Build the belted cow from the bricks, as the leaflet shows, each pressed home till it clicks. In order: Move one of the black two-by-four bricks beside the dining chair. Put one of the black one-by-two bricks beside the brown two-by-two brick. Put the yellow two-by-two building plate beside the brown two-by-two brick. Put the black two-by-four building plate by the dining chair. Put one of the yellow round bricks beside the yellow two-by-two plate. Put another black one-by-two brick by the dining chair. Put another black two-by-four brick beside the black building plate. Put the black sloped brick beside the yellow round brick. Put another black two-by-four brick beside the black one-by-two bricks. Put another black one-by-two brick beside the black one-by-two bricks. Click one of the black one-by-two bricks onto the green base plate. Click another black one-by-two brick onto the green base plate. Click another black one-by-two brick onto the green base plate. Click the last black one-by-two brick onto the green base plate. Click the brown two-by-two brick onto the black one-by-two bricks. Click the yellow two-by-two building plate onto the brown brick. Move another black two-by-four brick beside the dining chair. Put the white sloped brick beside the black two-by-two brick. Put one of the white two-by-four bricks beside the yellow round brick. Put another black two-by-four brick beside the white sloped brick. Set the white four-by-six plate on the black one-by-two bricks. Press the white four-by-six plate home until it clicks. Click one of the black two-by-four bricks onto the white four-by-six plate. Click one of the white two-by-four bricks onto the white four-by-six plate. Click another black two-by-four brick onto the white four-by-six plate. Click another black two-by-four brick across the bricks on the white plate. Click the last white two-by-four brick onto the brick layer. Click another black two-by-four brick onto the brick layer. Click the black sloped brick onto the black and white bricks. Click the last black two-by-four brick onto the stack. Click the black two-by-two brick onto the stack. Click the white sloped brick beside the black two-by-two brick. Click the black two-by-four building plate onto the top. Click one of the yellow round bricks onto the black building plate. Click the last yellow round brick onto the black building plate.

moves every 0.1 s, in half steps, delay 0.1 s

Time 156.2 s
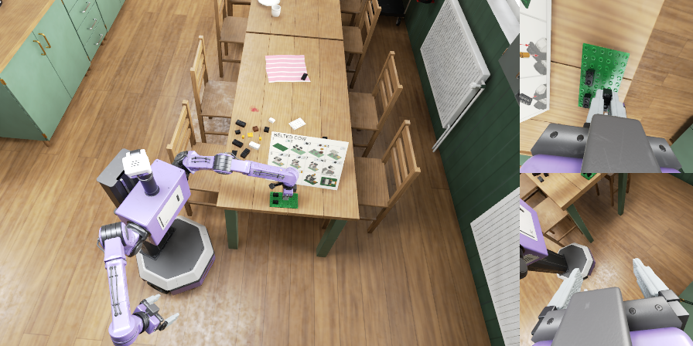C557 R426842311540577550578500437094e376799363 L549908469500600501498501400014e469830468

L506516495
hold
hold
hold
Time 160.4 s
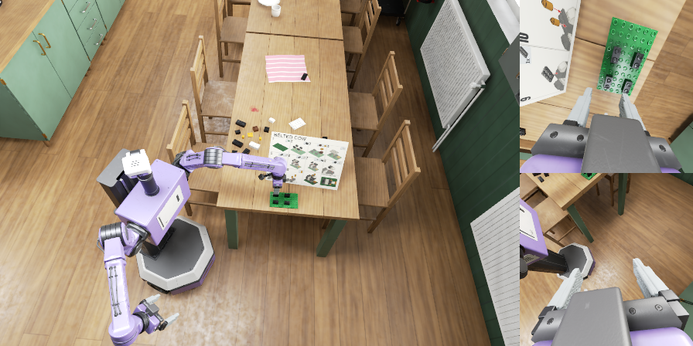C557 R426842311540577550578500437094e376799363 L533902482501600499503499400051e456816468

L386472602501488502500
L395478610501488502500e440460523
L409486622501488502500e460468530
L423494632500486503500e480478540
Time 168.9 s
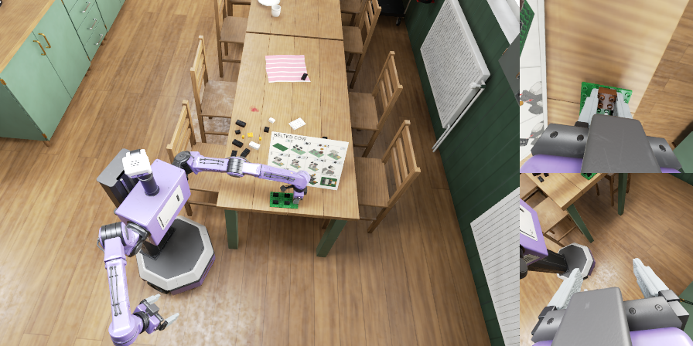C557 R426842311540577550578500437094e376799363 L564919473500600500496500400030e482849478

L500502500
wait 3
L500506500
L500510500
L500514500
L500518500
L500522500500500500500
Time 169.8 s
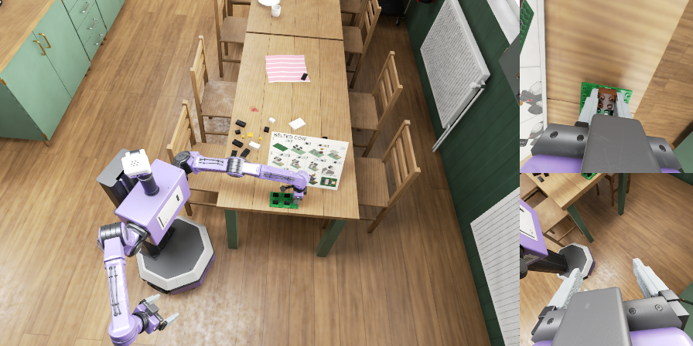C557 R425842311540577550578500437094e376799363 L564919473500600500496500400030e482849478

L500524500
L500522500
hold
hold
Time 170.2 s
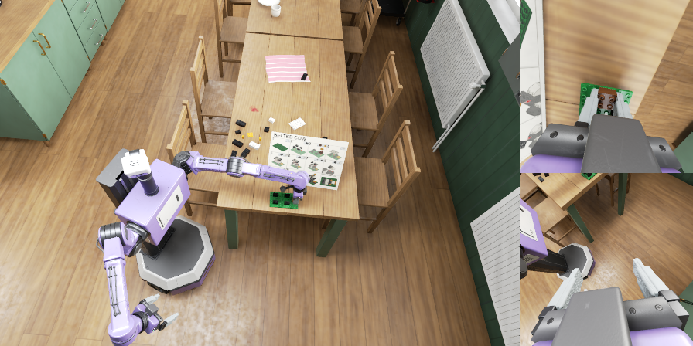C557 R425842311540576550578500437094e376799363 L564920473501600500496500400030e482850478

hold
L500512500
L500502500
hold
L500500500501500502510
L500500500500500500509
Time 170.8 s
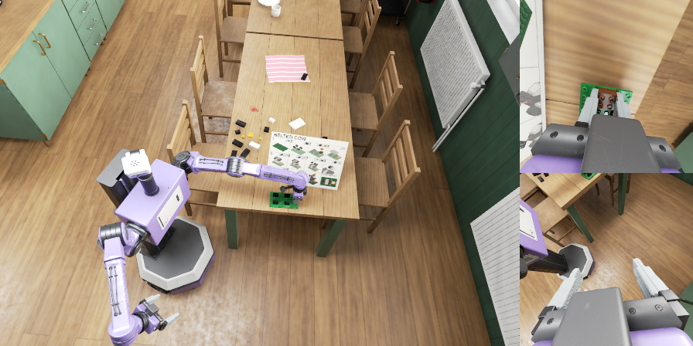C557 R426842311540577550578500437094e376799363 L564920473500600500496500400030e482849478

hold
hold
L500494500e500502493
L500472500
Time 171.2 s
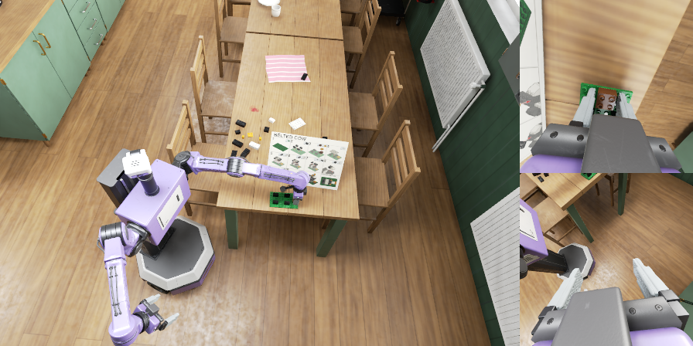C557 R426842311540577550578500437094e376799363 L564920473500600500496500400040e482849478

L495446504500500500511
L472424516
L439418533500498500500
L407432549501496502500
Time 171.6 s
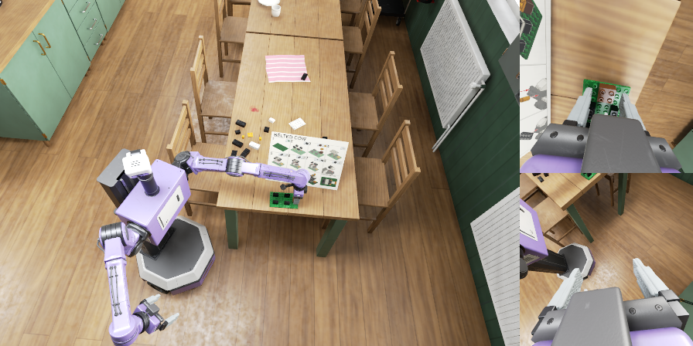C557 R426842311540577550578500437094e376799363 L563914473500600500496500400051e480845477

L385448560
L373462567501496502500e407384475
L370470569500494500500e404398479
L368472571e405412483
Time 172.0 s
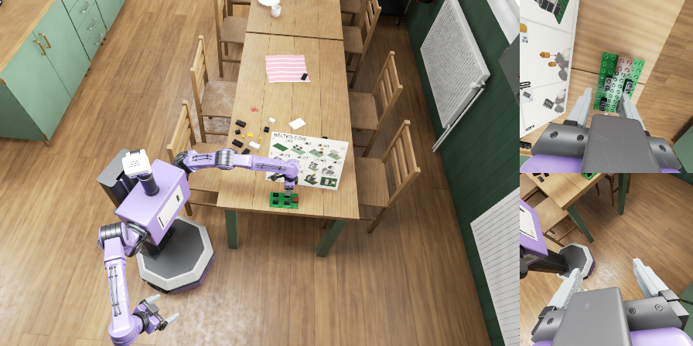C557 R426842311540577550578500437094e376799363 L548904481500600500498500400051e468825473

L368472571501494502500
L369472572501494502500
L372474575
L379480585500494503500
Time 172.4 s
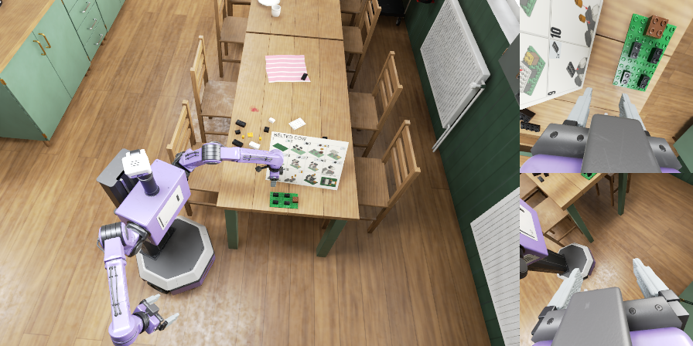C557 R426842311540577550578500437094e376799363 L528900492501600500501500400051e453812471

L388486598500494503500e437460519
L401494611500494503500e459470528
L416500622501494502500
L432508630501494502500
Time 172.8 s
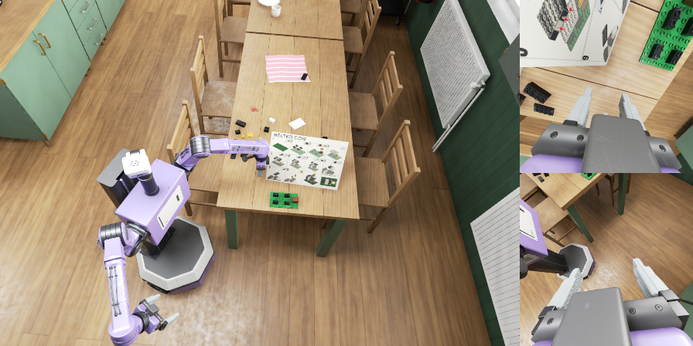C557 R426842311540577550578500437094e376799363 L511897506501600500504500400051e442805474

L445514638501494502500
L459520643
L469522645501496502500
L478526648501494502500
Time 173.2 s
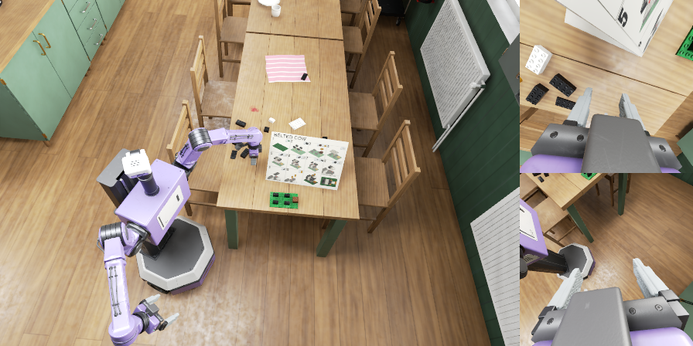C557 R426842311540577550578500437094e376799363 L501899530501600499508499400051e443802487

L484528649e544518589
L488530651503494500500e545526594
L489530650e542532596
L491530652503494500500e537538600
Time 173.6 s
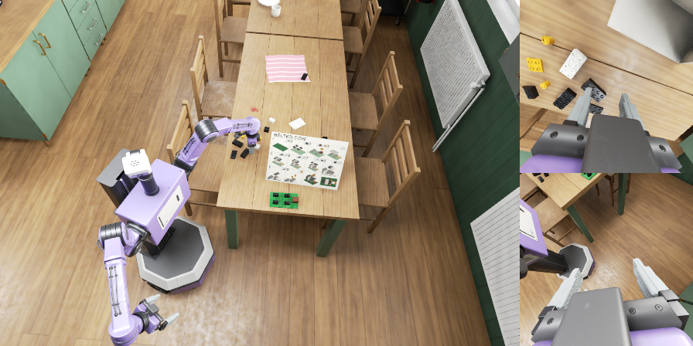C557 R426842311540577550578500437094e376799363 L499903552500600499510499401051e450805502

L489530650e534542602
L491530652502494499500e529548603
L491530646502494499500
L491534626
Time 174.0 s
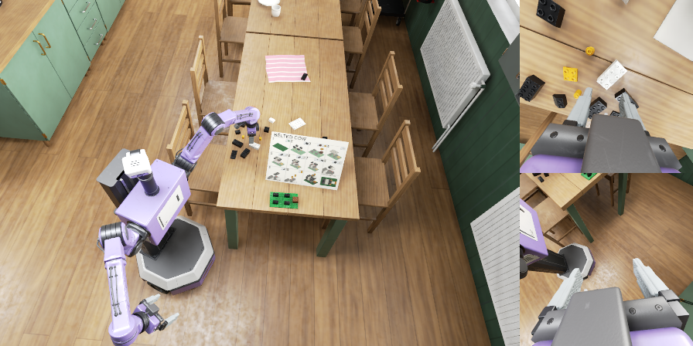C557 R426842311540577550578500437094e376799363 L498906572500600499513499401051e454810514

L492534600503496500500
L495526564
hold
L499506516
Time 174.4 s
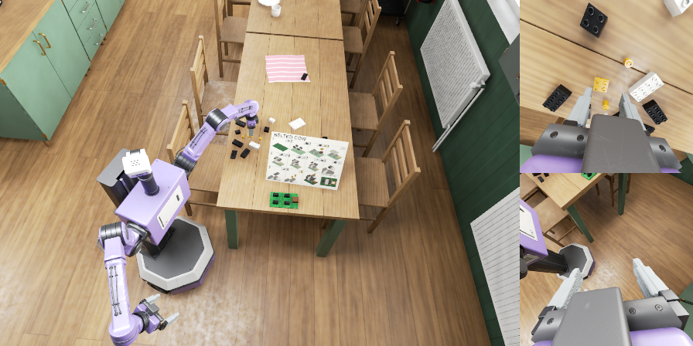C557 R426842311540577550578500437094e376799363 L496912589500600499515499401051e456818527

hold
hold
hold
L500524500
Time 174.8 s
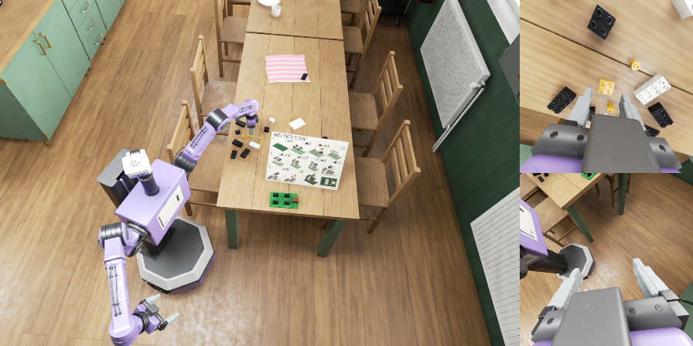C557 R426842311540577550578500437094e376799363 L496912590500600500515500401051e457819527

L500546500500500500495
L500560500
L501558502
L501542502
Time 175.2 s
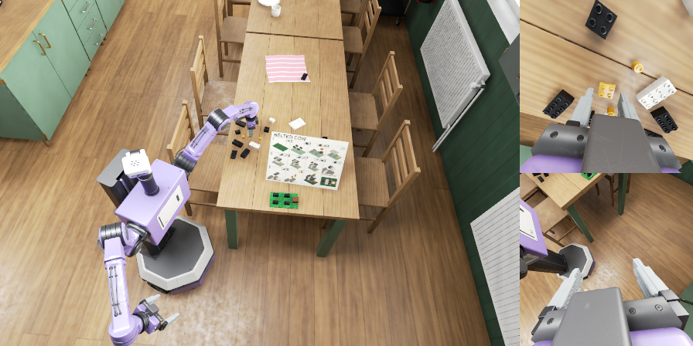C557 R426842311540577550578500437094e376799363 L496917591500600500515500401046e458821529

hold
L500508500
hold
hold
